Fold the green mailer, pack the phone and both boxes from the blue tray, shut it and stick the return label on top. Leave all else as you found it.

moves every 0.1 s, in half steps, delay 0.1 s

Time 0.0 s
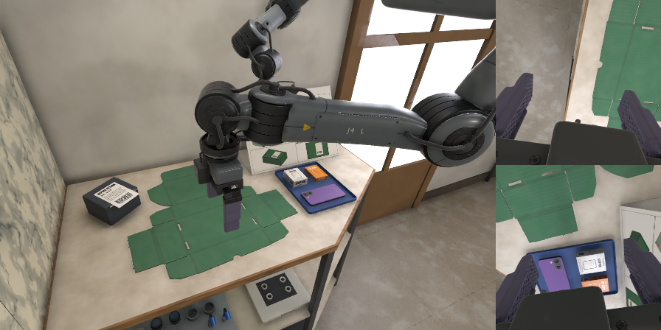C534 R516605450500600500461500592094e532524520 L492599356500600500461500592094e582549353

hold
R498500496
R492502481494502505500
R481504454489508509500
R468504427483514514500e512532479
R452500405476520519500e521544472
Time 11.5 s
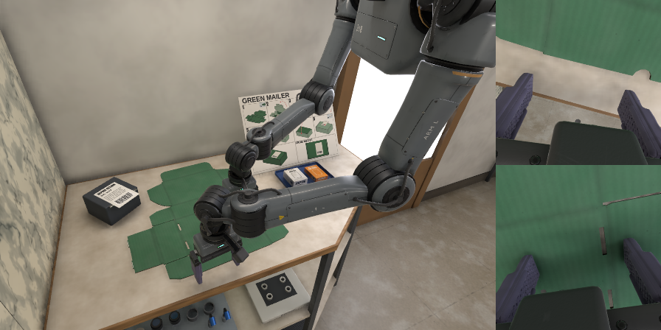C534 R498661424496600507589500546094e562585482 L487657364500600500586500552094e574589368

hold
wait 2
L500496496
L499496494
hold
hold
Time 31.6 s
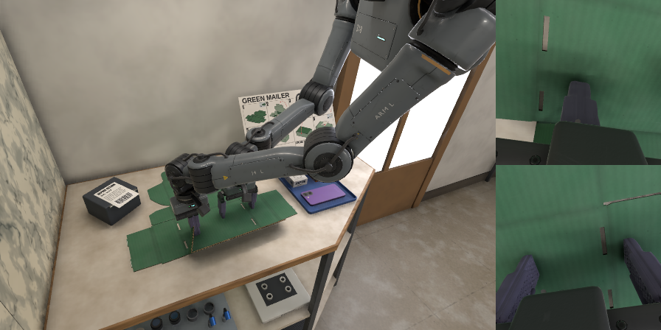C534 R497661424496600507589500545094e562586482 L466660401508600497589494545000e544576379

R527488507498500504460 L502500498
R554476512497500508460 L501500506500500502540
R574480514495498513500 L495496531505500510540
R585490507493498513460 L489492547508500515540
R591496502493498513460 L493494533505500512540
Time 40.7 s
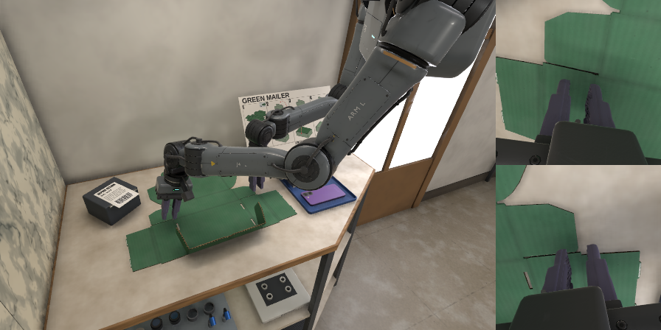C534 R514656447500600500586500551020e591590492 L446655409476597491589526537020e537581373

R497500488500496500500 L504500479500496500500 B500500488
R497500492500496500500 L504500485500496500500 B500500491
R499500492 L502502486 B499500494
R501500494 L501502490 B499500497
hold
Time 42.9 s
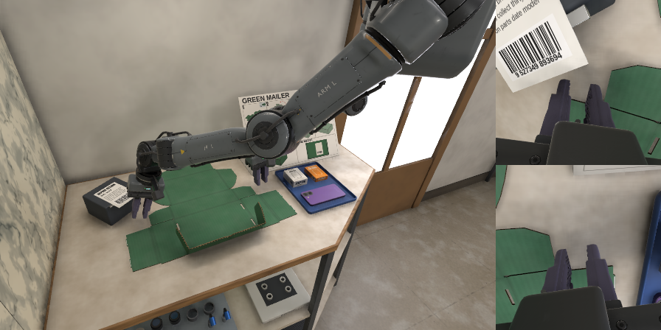C534 R518656456506600504586493550020e595590493 L423654409469594488587534536020e517569383

R500524498 L500524502
R500526500 L502524502
R498522500 L502520502
R498516500 L502516502
R498510498 L502510502
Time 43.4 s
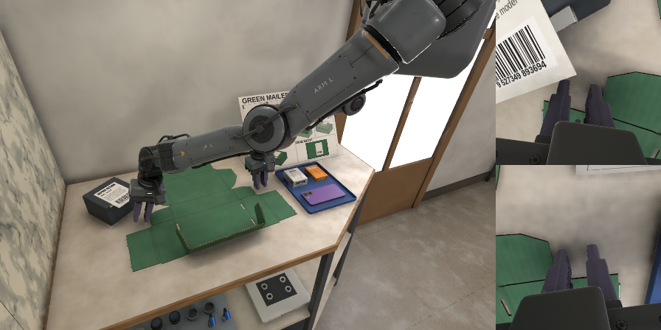C534 R517661456506600504586493550020e593590493 L424660409469594487587534536020e515566387

R494506497 L504504504
R491504495 L508504503
R489504493 L508502501
R487502493502500502500 L506502503
R487498493511500507500 L506498501513500505500
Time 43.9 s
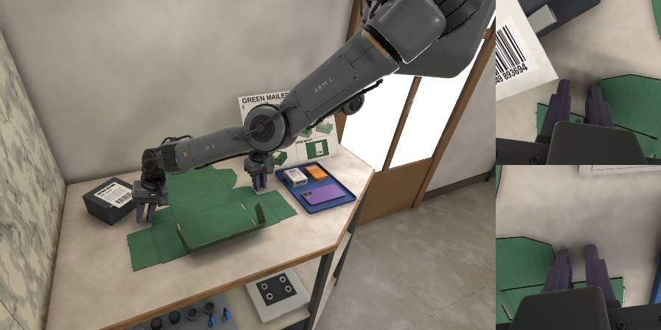C534 R516662455507600504586492550019e591589493 L425661411468594487587534536019e517568386

R489492495522500514500 L506492501525500509500
R489488495526500519500 L510492497529502511500
R491486495524502518500 L508490503527500509500
R491484495515514510500 L508488503520488502500
R491480493505522506500 L508484501511480493500
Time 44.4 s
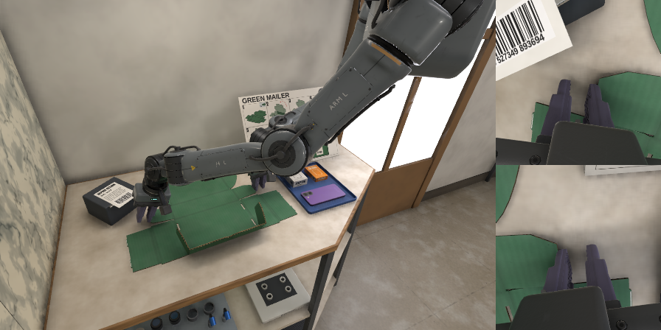C534 R515660455496597524588492547019e583588500 L426658410460592506583533545019e527576376

R489472491500516504500 L511480505509488487500
R485468492498506502500 L515478510508498483500
R479466488496502500500 L521476512508504481500
R479470488494500499500 L521478512502504484500
R496492496483500496500 L504498504489500487500
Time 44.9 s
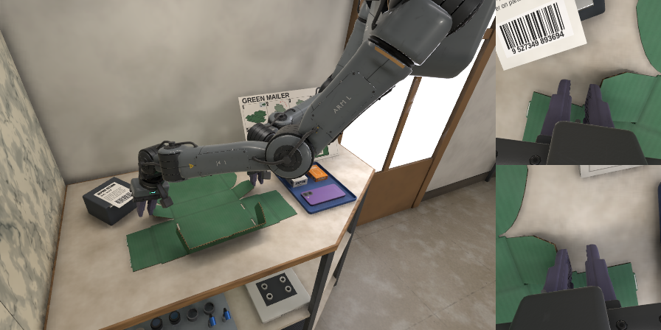C534 R512652453498597524592492538019e582587497 L428651411471595510583520552019e527576379

R517518506477500492500 L485520496477498492500
R525530511483500494500 L479528490478498502500
R521528512 L481526488487498509500
R513526507 L487522491493498509500
R502520502 L492518497
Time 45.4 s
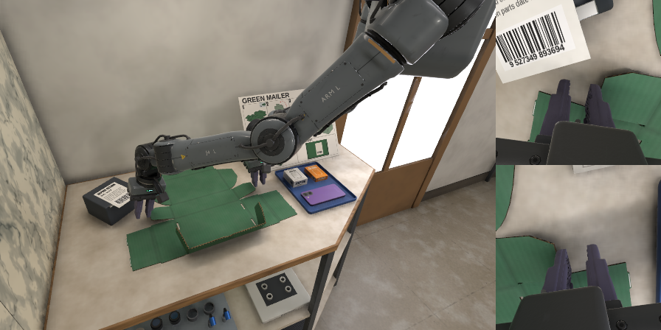C534 R516657455503599512592493539020e590589496 L425656409471595495582528549020e519570382

R498510502
hold
L502502500
hold
L500500500
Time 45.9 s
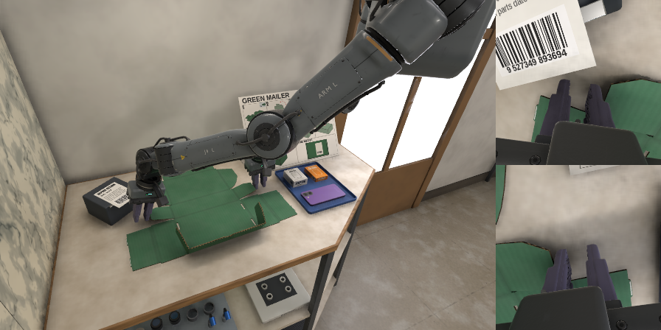C534 R516659455503599512592493539020e590589496 L424658409470595494582529549020e518569383

hold
hold
Re490498503
hold
R496502500 L500502502500500502500
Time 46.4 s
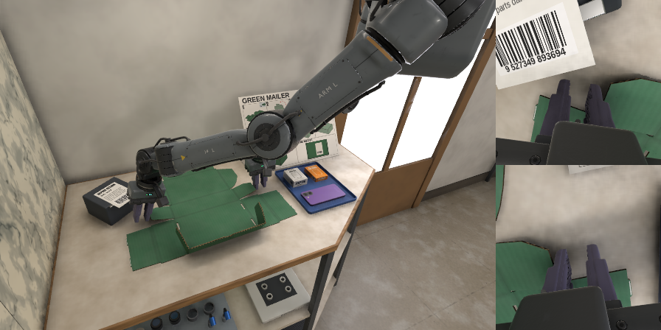C534 R516659455502599512592493539020e589589497 L424658409470595494582529549020e518569383

R498508496500502500500 L507508505498502504500
R493502495 L509510507
R489486495 L503504506498500502500
R483472492
R479466490
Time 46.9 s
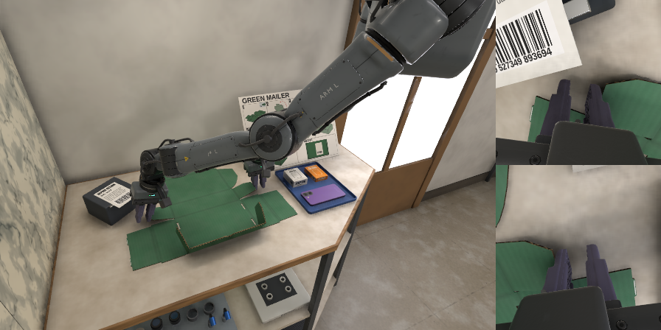C534 R515658454503599513592493538019e587589495 L425659410467594493581532549019e519570383

R472464487
R464464482
R453470477
R445478472
R445492472498500504500
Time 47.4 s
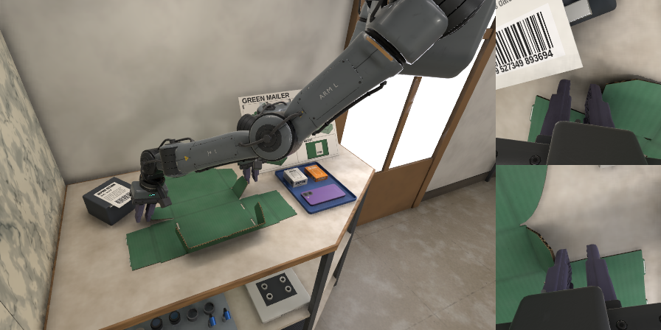C534 R505649449503599512592493538020e578586489 L425659410467594493581532549019e519570383

R447506474495500511500
R453520475494498515500
R459530478494498515500e464486506
R466534484495500511500 L502500500
R475534491
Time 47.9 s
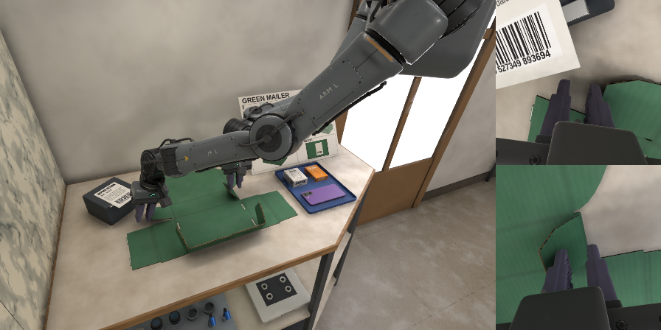C534 R492654443493599508592504539020e568582488 L425659410467594493581532549019e519570383

R485532492 L504496502504500496500
R491530495 L511486505505502489500
R496522496 L515476508506502485500
L519470510508502485500
L528470513510502485500
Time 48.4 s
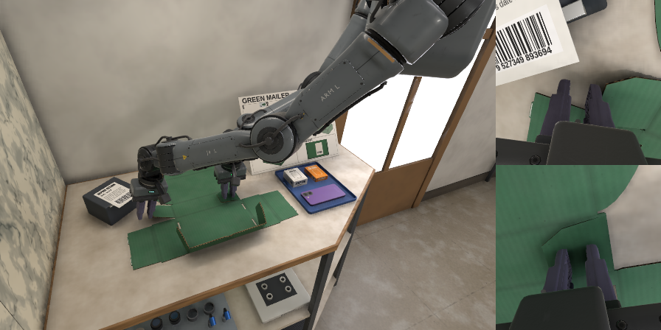C534 R489660441491599508592505539019e564579486 L427655412475597498584523549019e520571382

L536470518508502483500
L547474521507502487500
L555482524505500491500
L561496526503500492500
L557510524505502489500
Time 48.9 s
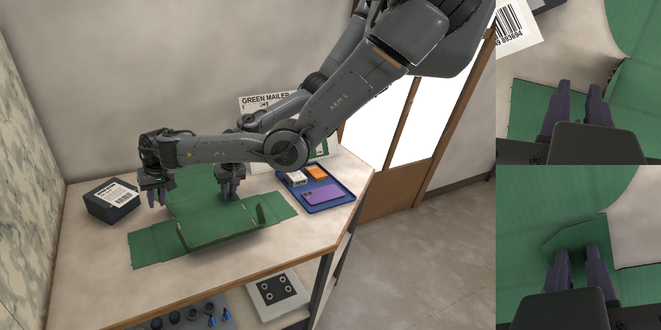C534 R489660441491599507592505539020e564580486 L439648417486599504587510549019e529577383

L552522521507502489500
L544530519507500489500
L536536516505500491500
L525536511
L515532506500500498500
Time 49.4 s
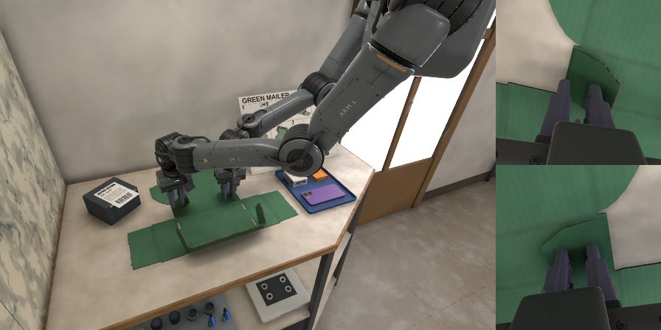C534 R489660441491599507592505539019e564580486 L451655423494599509588500548020e535580386

L508528501
R504502502 L502510498
R508486503 L496486496
R517466508502500498500 L485466492498500502500
R528452515504500496500 L473454489498500504500
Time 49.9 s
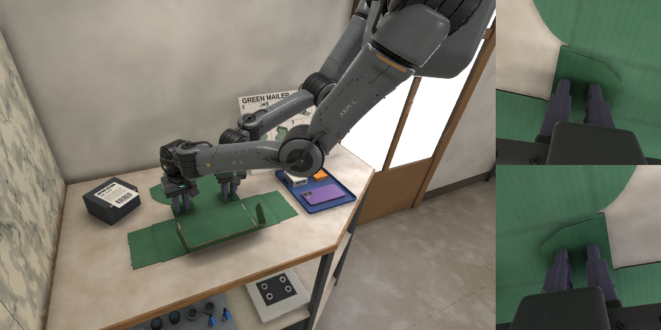C534 R490657441491599507592505539020e567581487 L452657423495599509588500548020e534580386

R543460524501498494500 L453460479495500507500
R558478532498496496500 L433478471491502511500
R574494532496494500530 L423494458489504513500
R589500521494494501500 L427498437487506513500
R597502502494494499500 L437498418487506513500
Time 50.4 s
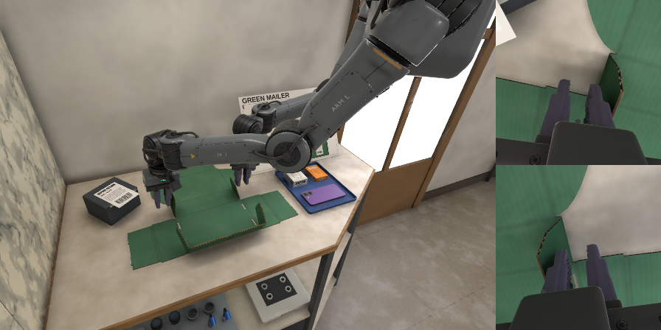C534 R505650448493600505591504542020e586588495 L435650414486599502588512546020e523573381

R597504486494492501500 L448500405487506513500
R594508474494492501500 L453504402487506513500
R589512466494494499500 L458510404488506515500
R572516456494494501500 L462514410487506513500
R551522448494494501500 L467518419489506511500
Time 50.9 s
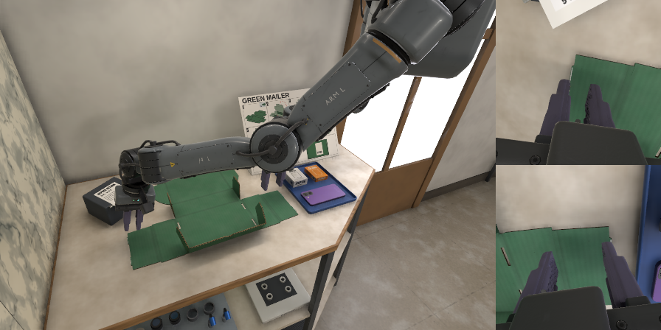C534 R531652442493600499588507547050e603590502 L422652388473596491588528538020e517568370

R530520459496496500500 L476514444493504509500
R512510479 L489506475
hold
R500500502498500498500
hold
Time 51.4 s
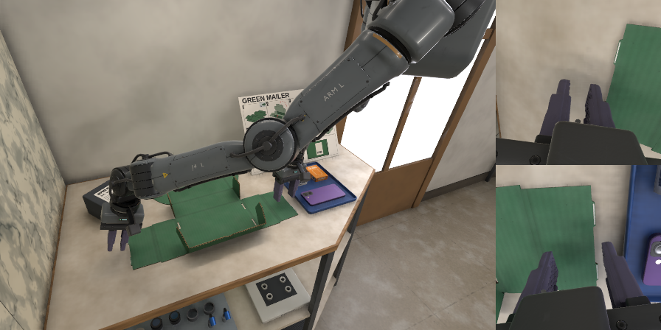C534 R536655435492600496587509549050e602590502 L418654379468594488587534535020e516566368

hold
hold
R502512498 L501514506
R503524494500502500500e481500506 L501526508500502500500
R502526496e481498508 L503524506
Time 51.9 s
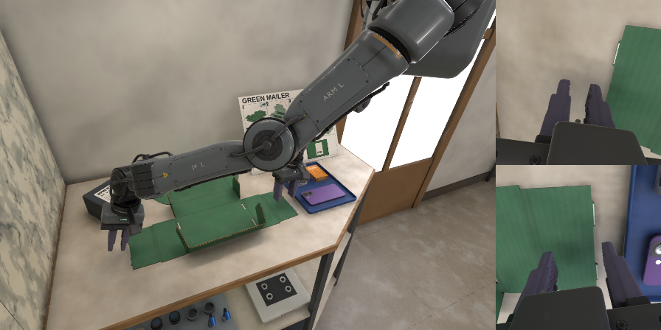C534 R537657434493600495587509549050e601590502 L418656379469594488588534535020e514566370

R496520500 L500518504
R498516498 L502516502
R498512498 L504512502
R496506496 L504506504
R492504497 L508504503
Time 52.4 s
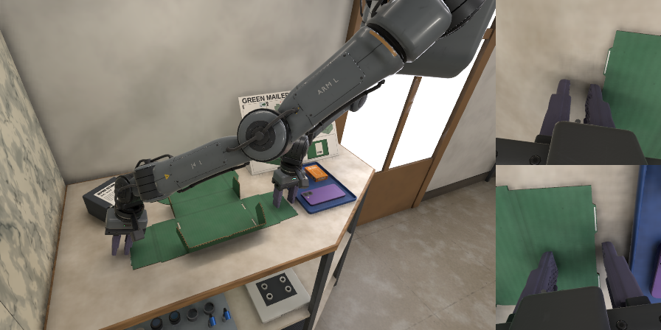C534 R536662434493600496587508549051e599590502 L419661380468594488588534534020e513564373

R489504495 L508502503
R487502493500502504500 L508502503502502502500
R489496493511500509500 L506496501513502505500
R491490495522500516500 L504490500523500508500
R492484497524500520500 L504486500529500509500
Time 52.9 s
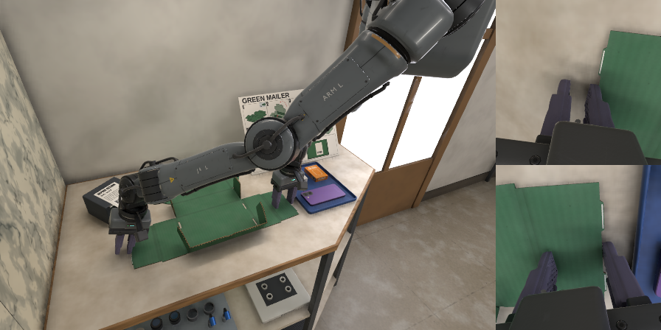C534 R535661433491600503587507549051e592589502 L420660381465594494587535536019e519569367

R492480501524502518500 L508484501529498509500
R490478503515514510500 L508480499521488504500
R488474501504522504500 L506478499512480495500
R488468499500516502500 L506472503507486489500e503504510
R487462495 L509468507506498485500e497500508
